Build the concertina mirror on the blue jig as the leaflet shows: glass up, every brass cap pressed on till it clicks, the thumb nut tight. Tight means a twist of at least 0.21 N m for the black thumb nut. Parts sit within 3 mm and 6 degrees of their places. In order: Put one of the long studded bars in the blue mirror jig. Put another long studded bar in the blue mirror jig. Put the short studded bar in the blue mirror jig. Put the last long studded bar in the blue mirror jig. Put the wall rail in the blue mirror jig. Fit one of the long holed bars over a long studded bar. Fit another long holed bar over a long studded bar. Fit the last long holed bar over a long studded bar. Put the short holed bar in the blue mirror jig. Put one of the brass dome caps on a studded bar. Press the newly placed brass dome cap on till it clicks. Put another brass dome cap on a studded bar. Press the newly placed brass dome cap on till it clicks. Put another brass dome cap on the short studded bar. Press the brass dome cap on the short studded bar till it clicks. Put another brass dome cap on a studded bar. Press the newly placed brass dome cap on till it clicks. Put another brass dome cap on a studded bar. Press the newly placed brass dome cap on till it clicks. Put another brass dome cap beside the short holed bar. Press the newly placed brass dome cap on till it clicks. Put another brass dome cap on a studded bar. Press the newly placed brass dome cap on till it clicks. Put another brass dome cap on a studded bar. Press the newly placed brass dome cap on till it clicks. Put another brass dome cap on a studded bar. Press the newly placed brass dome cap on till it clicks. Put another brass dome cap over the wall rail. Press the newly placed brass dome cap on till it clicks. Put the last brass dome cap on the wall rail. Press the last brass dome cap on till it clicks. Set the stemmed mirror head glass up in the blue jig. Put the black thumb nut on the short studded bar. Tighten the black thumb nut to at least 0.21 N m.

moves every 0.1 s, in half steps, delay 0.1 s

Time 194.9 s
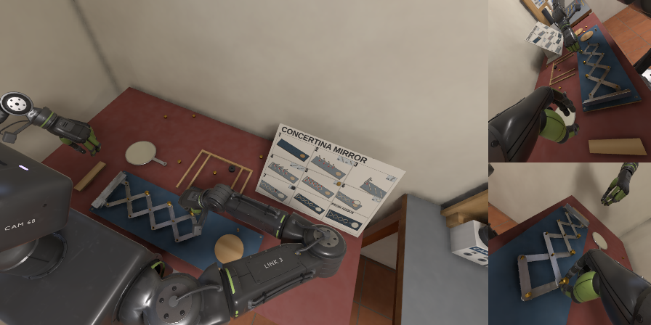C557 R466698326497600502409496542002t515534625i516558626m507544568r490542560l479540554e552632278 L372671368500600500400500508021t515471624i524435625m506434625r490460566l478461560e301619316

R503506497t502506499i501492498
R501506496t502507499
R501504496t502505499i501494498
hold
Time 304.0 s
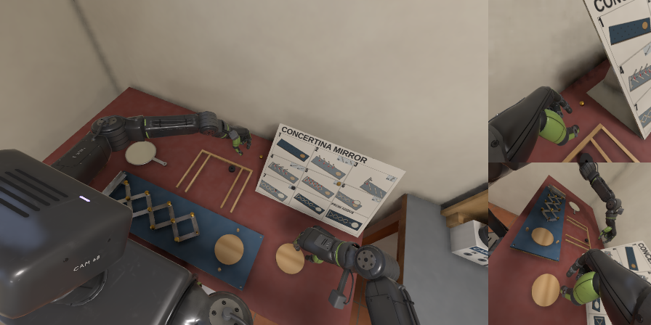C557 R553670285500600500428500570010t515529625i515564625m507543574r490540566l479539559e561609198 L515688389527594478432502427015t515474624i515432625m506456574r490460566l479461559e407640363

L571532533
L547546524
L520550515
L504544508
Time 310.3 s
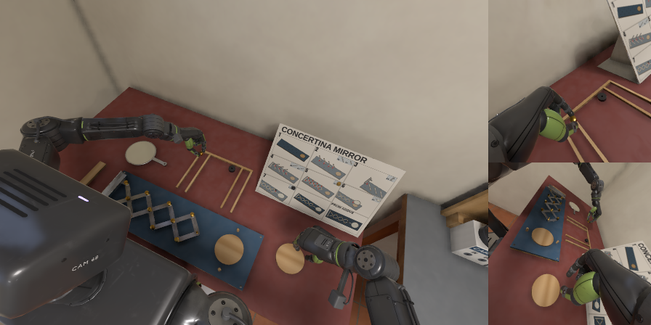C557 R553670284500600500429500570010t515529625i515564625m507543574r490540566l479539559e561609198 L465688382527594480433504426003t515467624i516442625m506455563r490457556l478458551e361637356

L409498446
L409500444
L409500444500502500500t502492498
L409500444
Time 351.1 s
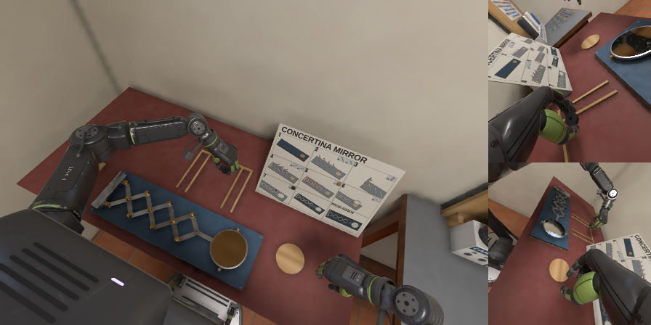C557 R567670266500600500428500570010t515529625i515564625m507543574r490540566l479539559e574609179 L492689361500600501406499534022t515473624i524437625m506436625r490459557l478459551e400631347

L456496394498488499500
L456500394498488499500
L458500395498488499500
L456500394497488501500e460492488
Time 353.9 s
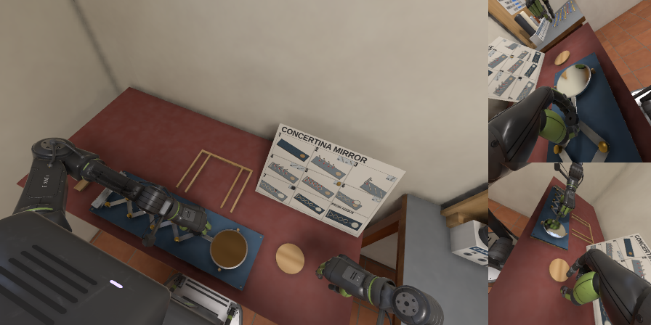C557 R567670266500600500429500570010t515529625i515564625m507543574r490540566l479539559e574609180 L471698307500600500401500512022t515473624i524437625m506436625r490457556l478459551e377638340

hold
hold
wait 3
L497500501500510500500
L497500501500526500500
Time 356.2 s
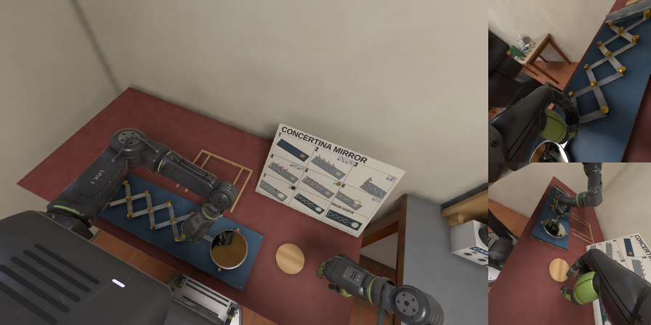C557 R567670266500600500428500570010t515529625i515564625m507543574r490540566l479539559e574609180 L471698307500600499588500547022t516473625i524436626m506436625r490457556l478459551e428633345

L498500499502594501500
L498500499503594499500
L498500499503590499500
L499500497500578500500
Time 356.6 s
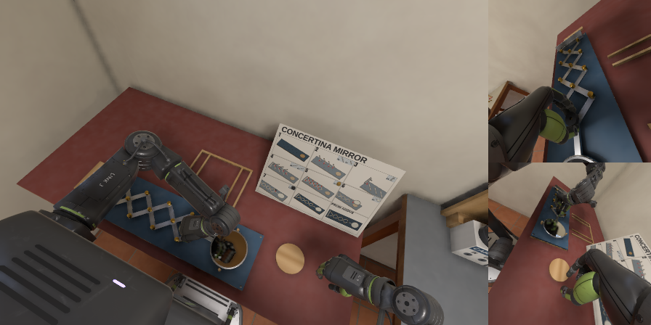C557 R567670266500600500429500570010t515529625i515564625m507543574r490540566l479539559e574609180 L471698307500600500598500480022t515473624i524436626m506436625r490457556l478459551e438631342

L499500497500558500500t499494498i500503499m500504498
L498500499501530498500t500499500i500501500m500501500
Lt500502500i500498500m500498500
Lt500504500i500496500m500496500
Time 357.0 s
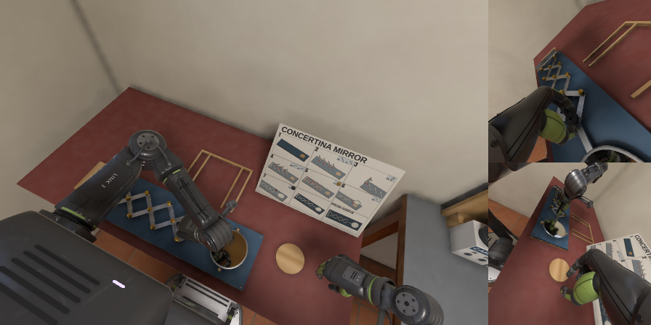C557 R567670266500600500428500570010t515529625i515564625m507543574r490540566l479539559e574609180 L471698307500600499585500448023t515474624i524436626m506435625r490457556l478459551e441629341

Lt500507500i500490500m500492500r500501501l500501501
Lt500509500i500489500m500490500r500503503l501502503
L498498499t500505500i500492500m500493500r500502506l500502505
hold
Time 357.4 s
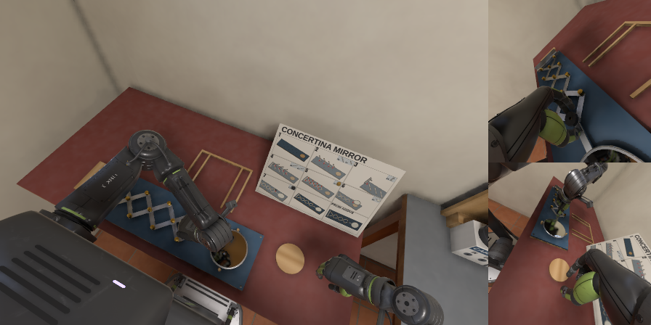C557 R567670266500600500429500570010t515529625i515564625m507543574r490540566l479539559e575609180 L471698307500600499585500448040t515481625i524426626m506426625r490459558l479460553e441629341

Lr500500503
Lr500500502l501500502
L498498499502494501500r500500502l501500502
L498498499500482500500
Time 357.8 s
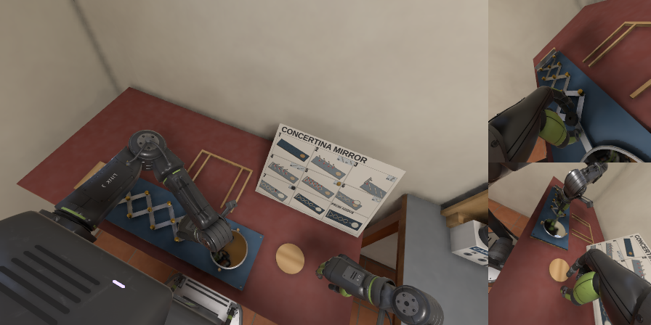C557 R567670266500600500428500570010t515529625i515564625m507543574r490540566l479539559e574609180 L471698307500600500586500448043t515482624i524424626m506425625r490460563l479461557e441629341

L498498499500460500500r500500502l500500502
L496498499500434500500r500500502
L496498499500414500500
L498500499500406500500
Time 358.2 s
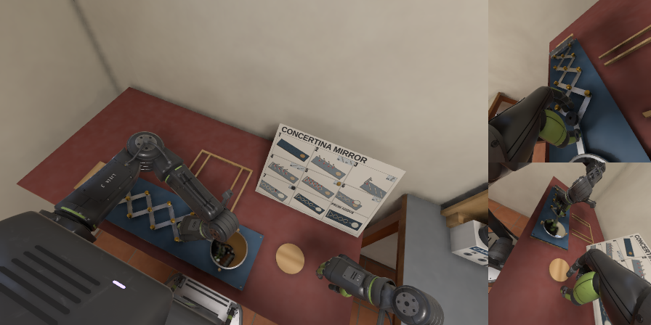C557 R567670266500600500429500570010t515529625i515564625m507543574r490540566l479539559e574609180 L471698307500600500599500483043t515482624i524424626m506425625r490460565l479461559e439631342

L497500501501406498500r500500501
L496498499501406498500
L496498499500406500500
L498498499500408500500
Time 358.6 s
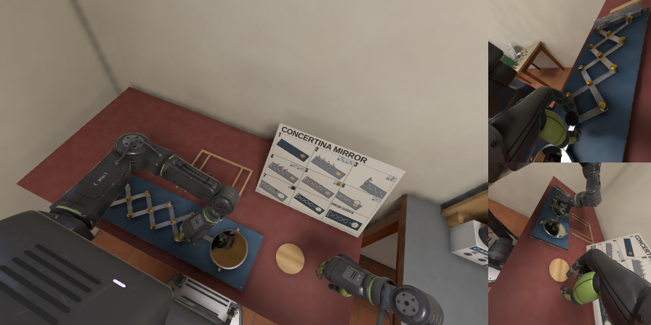C557 R567670266500600500428500570010t515529625i515564625m507543574r490540566l479539559e574609180 L471698307500600500586500551043t515482624i524424626m506425625r490460566l479461559e429636344

L498498499501408498500
L496498501501406498500
L496498501498406499500
L498498499498406499500
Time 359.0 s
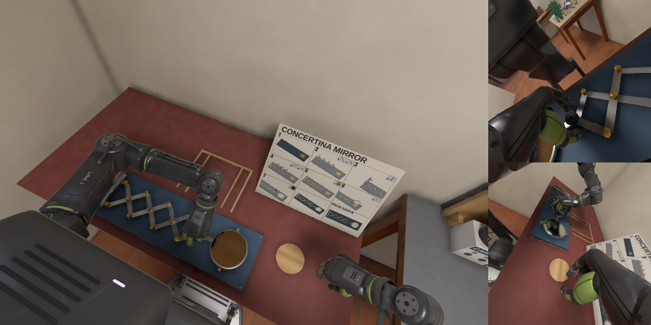C557 R567670266500600500429500570010t515529625i515564625m507543574r490540566l479539559e574609179 L471698307499600501533500594043t515482624i524424626m506425625r490460566l479461559e414640346

L498500499501406498500
L496500499501406498500
L496498499500406500500
L498498499500406500500
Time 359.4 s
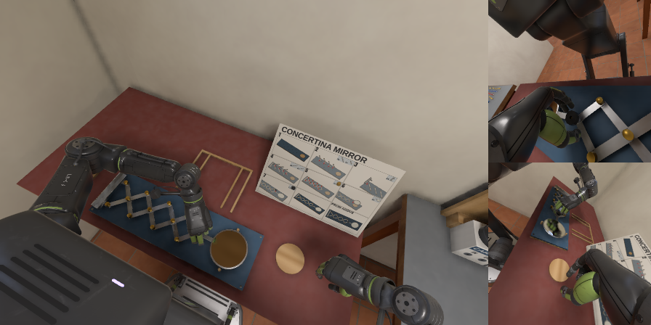C557 R567670266500600500429500570010t515529625i515564625m507543574r490540566l479539559e574609179 L471698307499600500464500593043t515482624i524424626m506425625r490460566l479461559e395642344

L498498499501406498500
L496498499501406498500
L497498497500410500500
L497498497500426500500
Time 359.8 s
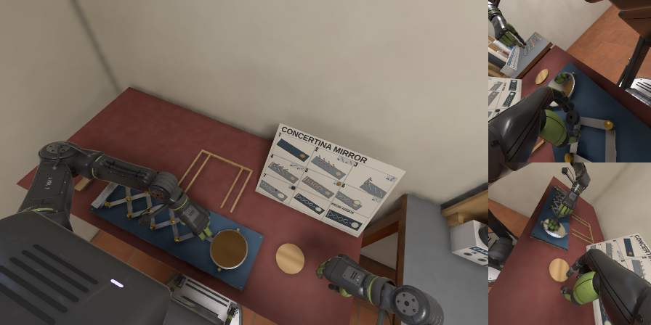C557 R567670266500600500429500570010t515529625i515564625m507543574r490540566l479539559e574609180 L471698307499600500412499548043t515482624i524424626m506425625r490460566l479461559e380642339

L499498497501444498500
L498500499501464498500
L497500501501478498500
L497498501500488500500
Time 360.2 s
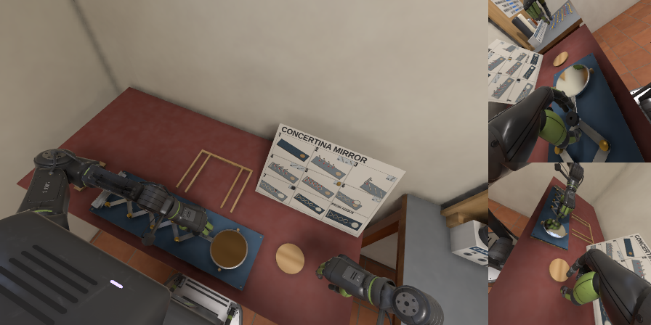C557 R567670266500600500429500570010t515529625i515564625m507543574r490540566l479539559e574609180 L471698307500600500401500514043t515482624i524424626m506425625r490460566l479461559e375646336

L498498499
hold
hold
Lt500497500i500504500m500503500
Lt500495499i499503499m500502499r500500499
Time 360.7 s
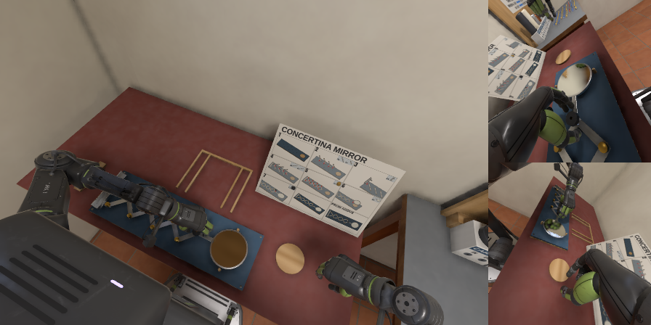C557 R567670266500600500428500570010t515529625i515564625m507543574r490540566l479539559e574609180 L471698307499600500401499510043t515482624i524424626m506425625r490460566l479461559e375647336

L497498497t500496500i500504500m500503500r499500500
Lt500496500i500505500m500505500
Lt500497500
Lt500496500i500505500m500505500
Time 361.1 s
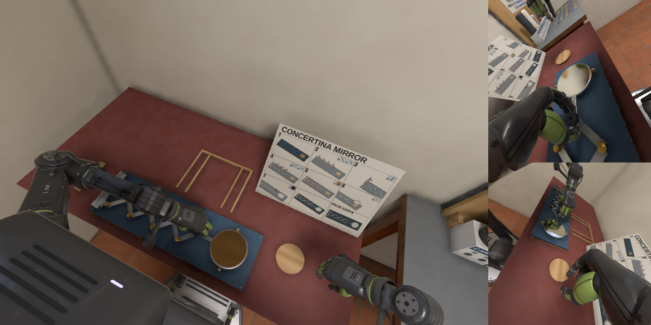C557 R567670266500600500428500570010t515529625i515564625m507543574r490540566l479539559e574609180 L471698306499600500401499510033t515477624i524430625m506429625r490460566l478461559e375647336

Lt500496500i500505500m500505500r501500500
Li500505500m500505500
Lt500501500i500505500m500505500
Lt500499500i500501500m500501500
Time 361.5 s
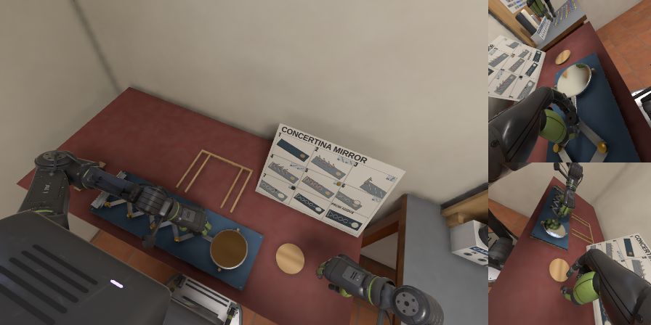C557 R567670266500600500429500570010t515529625i515564625m507543574r490540566l479539559e574609180 L471698306499600500401499510025t515474624i524435626m506434626r490460566l478461559e375647336

Lt500494499i499502499m500502499r500500499
Lt501488497i499503498m500503498r500500497l501500497
L496500499501502498500t501487497i499505498m500504498
L496500499501514498500i499506499m500505498r500500497
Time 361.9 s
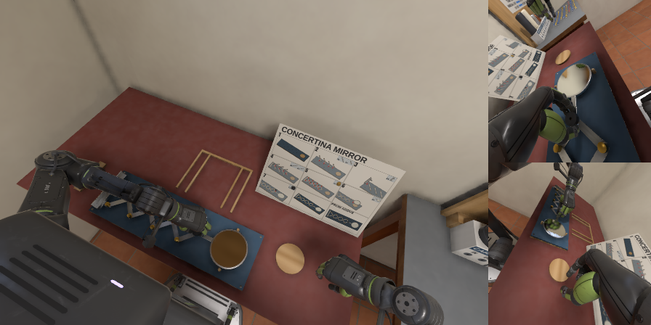C557 R567670266500600500429500570010t515529625i515564625m507543574r490540566l479539559e574609180 L471698306499600500401499510023t515473624i524435625m506435625r490460564l479461558e375647336

L496498499500530500500r500500497l501500498
L498500499499556502500l500500498
L498500499499580502500i499507498r499500497l500500498
L497500501500592500500r499500497l500500498
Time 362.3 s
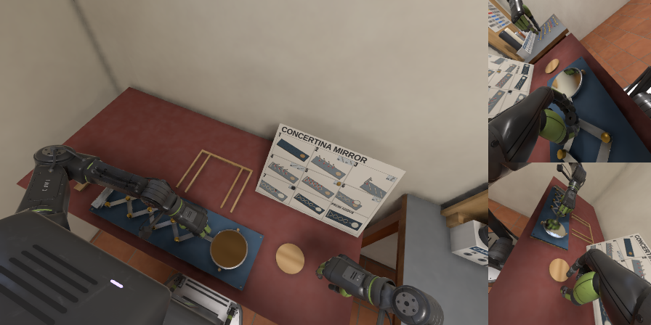C557 R567670266500600500429500570010t515529625i515564625m507543574r490540566l479539559e574609180 L471698306499600500408499540022t515473624i523435626m506435625r491460561l479461555e376643338

L498500499500594500500
L498498499500596500500r500499497l500499498
L498498499498596499500
L498498499498596499500
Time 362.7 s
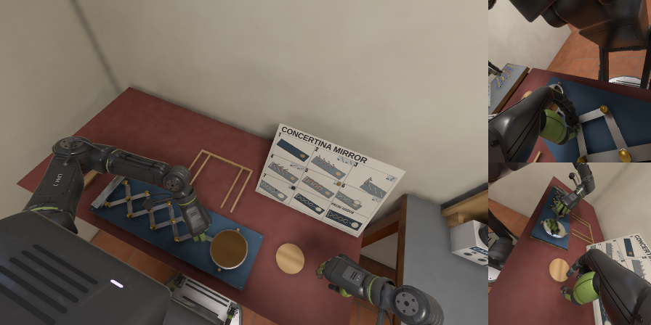C557 R567670266500600500429500570010t515529625i515564625m507543574r490540566l479539559e574609180 L471698307499600500455499589022t516473624i523436625m507435625r490460558l479460553e388640343

L499498497500596500500t500489497r500499499l500499499
L499498497502596501500
L497498497500594500500
L496498499500594500500t499489497r500499499l500499499
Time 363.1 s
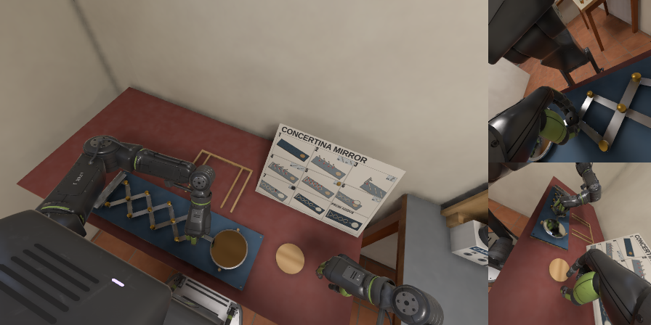C557 R567670266500600500428500570010t515529625i515564625m507543574r490540566l479539559e574609180 L471698307500600500524500597022t516473624i523436625m507436625r490458557l478459551e406641346

L498498499501596498500
L499500497503596499500
L499500497502596501500
L498498499502596501500
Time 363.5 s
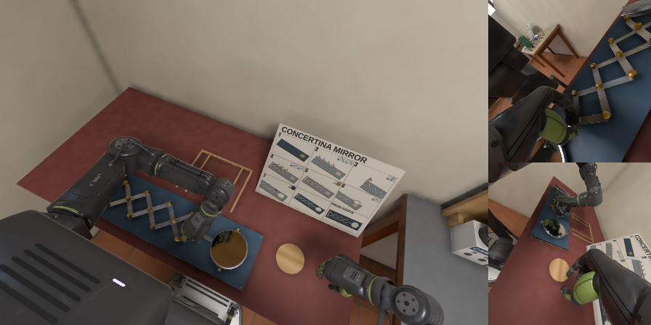C557 R567670266500600500429500570010t515529625i515564625m507543574r490540566l479539559e574609179 L471698307500600499581500559022t516473624i523436625m507436625r490458556l478458551e423641345

L499498497502596501500
L497498497503596499500
L497498497501596498500
L499498497500588500500
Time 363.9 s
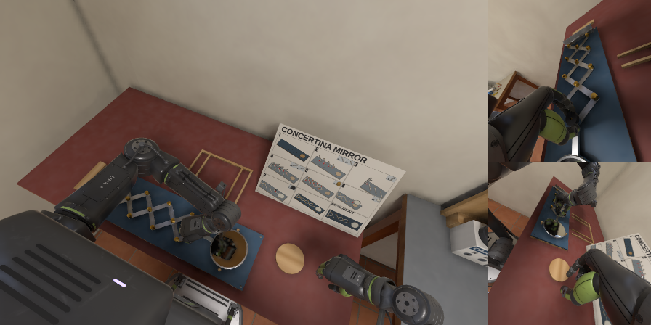C557 R567670266500600500429500570010t515529625i515564625m507543574r490540566l479539559e574609179 L471698307500600499600500492022t516473624i523436625m507436625r490458556l478458551e435639342

L499498497500574500500
L499498497501550498500t499494499i500503499m500502499
L497498497501524498500t500501500i500501500m500501500
Lt500502500i500498500m500498500
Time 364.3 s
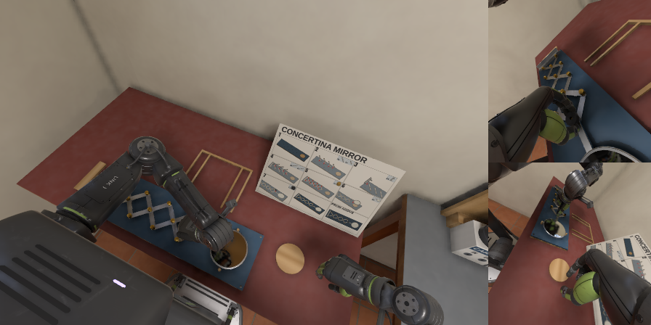C557 R567670266500600500428500570010t515529625i515564625m507543574r490540566l479539559e574609179 L471698307499600499586500448023t516473624i524435625m507435625r490458556l478458551e439635341

Lt500504500i500496500m500496500
L498500499t499509500i500489500m500489500r500501502l500501501
Lt499507500m500491500r500502506l501503503
Lt499504500i500494500r500501505l500501504
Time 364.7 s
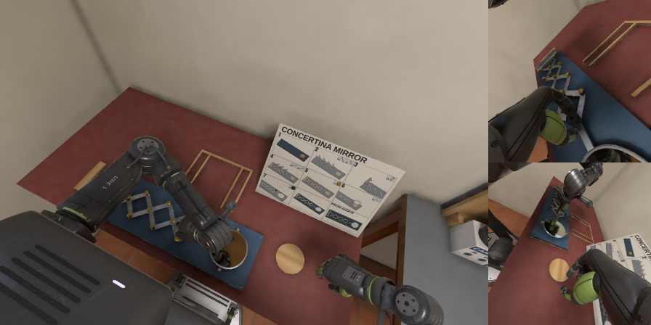C557 R567670266500600500428500570010t515529625i515564625m507543574r490540566l479539559e574609180 L471698306499600499585500447036t516479624i524428626m507428625r490458557l478459551e440635341

L498498499r500501503l501501503
Lr500500502l501500506
Lr500500502
L498498499501492498500r500500502
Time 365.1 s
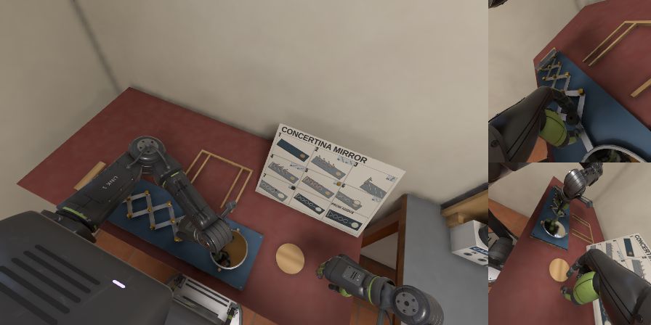C557 R567670266500600500429500570010t515529625i515564625m507543574r490540566l479539559e574609180 L471698306499600499585500447042t515482624i524424626m507425625r490460562l479461557e439635341

L498498499501478498500r500500502
L498500499500456500500r500500502
L496500499500428500500r500500502
L498498499500412500500r500500502
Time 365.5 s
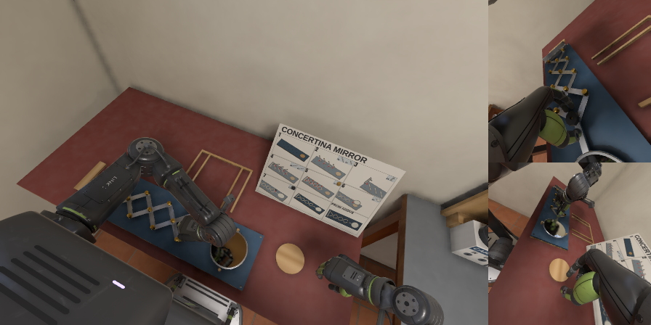C557 R567670266500600500429500570010t515529625i515564625m507543574r490540566l479539559e574609180 L471698306500600499595500469042t515482624i524424626m507425625r490460564l479460559e438637341

L497498501500406500500
L496498501500406500500
L496498499500406500500
L498498499500406500500
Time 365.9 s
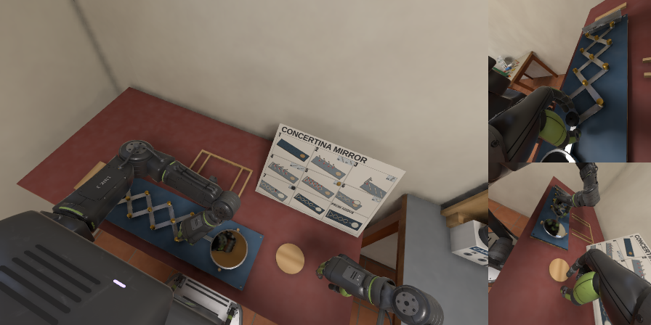C557 R567670266500600500429500570010t515529625i515564625m507543574r490540566l479539559e574609180 L471698307500600500593500538042t515482624i524424626m507425625r490460566l479460559e430642343

L498498499501406498500
L496498499501406498500
L496498499499406497500
L496500499498406499500
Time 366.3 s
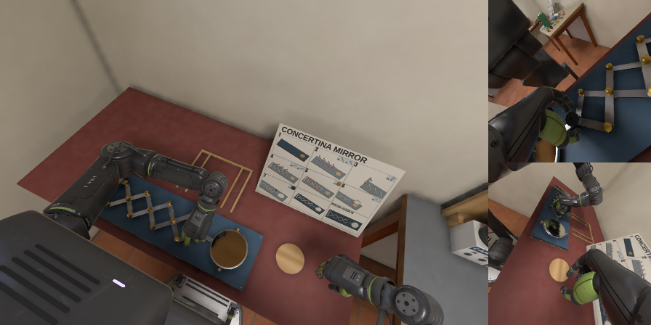C557 R567670266500600500429500570010t515529625i515564625m507543574r490540566l479539559e574609180 L471698306500600500546500589042t515482624i524424626m507425625r490460566l479460559e416646344

L498500499500406500500
L498498499500408500500
L498498499501408498500
L496498499501406498500
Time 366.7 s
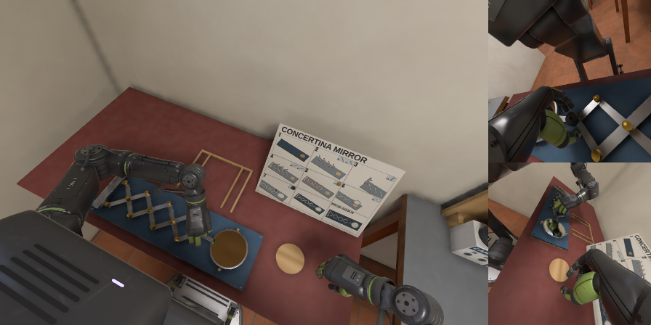C557 R567670266500600500429500570010t515529625i515564625m507543574r490540566l479539559e574609179 L471698307499600500478500598042t515482624i524424626m507425625r490460566l479460559e398648342

L496498499501406498500
L496498499500406500500
L498500499500406500500
L498498499501410498500
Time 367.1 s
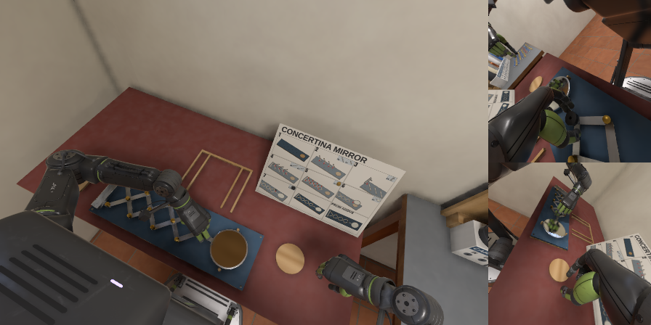C557 R567670266500600500429500570010t515529625i515564625m507543574r490540566l479539559e574609180 L471698307499600500420499560042t515482624i524424626m507425625r490460566l479460559e381648338

L499498497501428498500
L498498499499450497500
L498498499500468500500
L498500499500480500500
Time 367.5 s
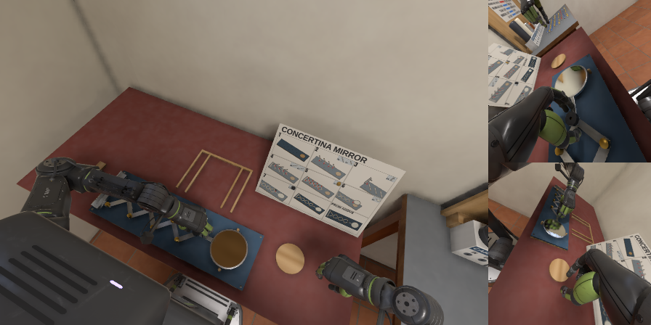C557 R567670266500600500429500570010t515529625i515564625m507543574r490540566l479539559e574609180 L471698307500600500401500517042t515481624i524424626m507425625r490460566l479460559e374652333

L498500499
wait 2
Lt500499500i500502500m500501500
L498498499t500497500
Lt500493499i500504499m500503499r500500498l500500499
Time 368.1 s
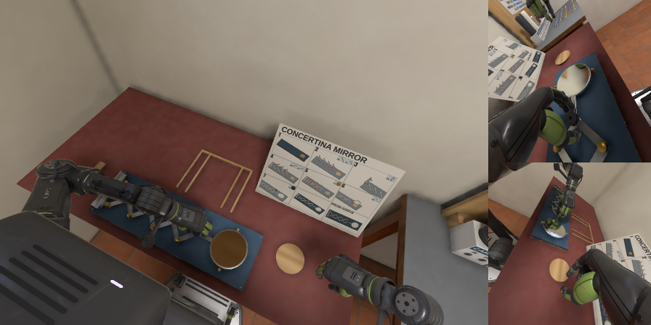C557 R567670266500600500428500570010t515529625i515564625m507543574r490540566l479539559e574609180 L471698306500600500401500511041t515481624i524425626m507425625r490460566l479460559e374653332

Lt500498500i500502500m500501500r499500500l500501500
Lt500495499i500504499m500503499r500500499l500500499
Lt499498501i500504501m500504501r500500501l500500501
Li500505500
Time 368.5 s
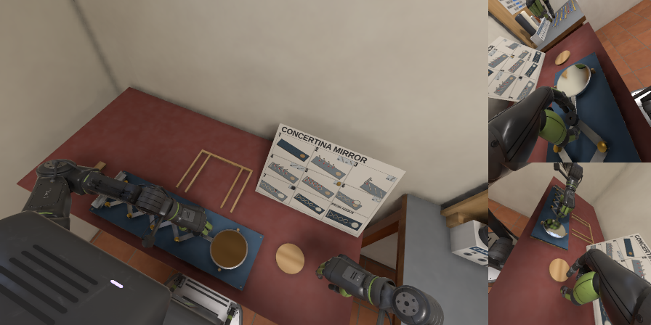C557 R567670266500600500428500570010t515529625i515564625m507543574r490540566l479539559e574609180 L471698306500600500401500511033t516476624i524429625m507428624r490460565l479461559e374653332

Lt500498501m500504501
Lt500496500i500506500m500505500
Lt500495500i500505500m500505500
Lt500495500i500505500m500505500
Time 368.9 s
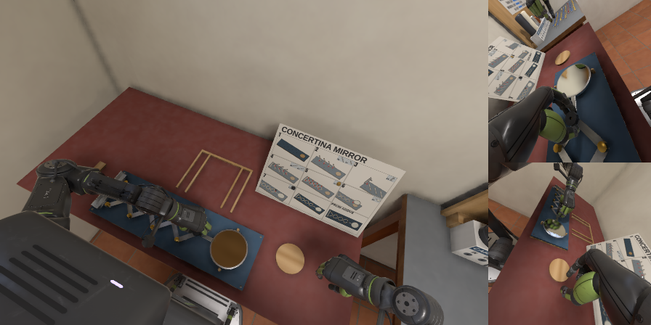C557 R567670266500600500429500570010t515529625i515564625m507543574r490540566l479539559e574609180 L471698306500600500401500511025t515473625i524434626m507433625r490460566l479461560e374653332

Lt500497499i500502499m500501499
Lt501493498i499503499m500503498r500500499l500500499
Lt501489496i499505498m499505497r500500497l500500497
Lt501488497l501500497
L496498499500508500500t501488497i499506498m499506498r500500497
L498498499500522500500r500500497l501499498
